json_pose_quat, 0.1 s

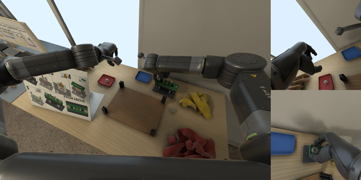R 526 -128 97, 0 0 -100, 64 -77 0, 26, tips 15 27 125, 23 67 125, 6 67 126, -9 39 63, -21 39 57. L 515 131 252, 35 -7 -93, -91 21 -36, 26, tips 15 -18 125, 15 -75 126, 6 -43 74, -10 -40 66, -21 -39 60. Base. Head 2 55. Camera 70 5 624, 56 2 -83, 4 -100 0
{"right": {"position": [0.526, -0.128, 0.097], "rotation": [0.002, 0.940, 0.340, -0.001], "gripper": 0.026, "thumb": [0.015, 0.027, 0.125], "index": [0.023, 0.067, 0.125], "middle": [0.006, 0.067, 0.126], "ring": [-0.009, 0.039, 0.063], "little": [-0.021, 0.039, 0.057]}, "left": {"position": [0.515, 0.131, 0.252], "rotation": [0.120, -0.614, 0.768, -0.139], "gripper": 0.026, "thumb": [0.015, -0.018, 0.125], "index": [0.015, -0.075, 0.126], "middle": [0.006, -0.043, 0.074], "ring": [-0.010, -0.040, 0.066], "little": [-0.021, -0.039, 0.060]}, "base": [0.000, 0.000, 0.000], "head": [0.036, 0.961]}

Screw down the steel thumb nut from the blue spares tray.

{"right": {"position": [0.526, -0.129, 0.098], "rotation": [0.002, 0.830, 0.558, 0.000], "gripper": 0.019, "thumb": [0.015, 0.032, 0.125], "index": [0.024, 0.063, 0.125], "middle": [0.006, 0.062, 0.126], "ring": [-0.010, 0.041, 0.066], "little": [-0.021, 0.039, 0.059]}, "left": {"position": [0.515, 0.130, 0.252], "middle": [0.006, -0.043, 0.073], "ring": [-0.010, -0.040, 0.065]}}
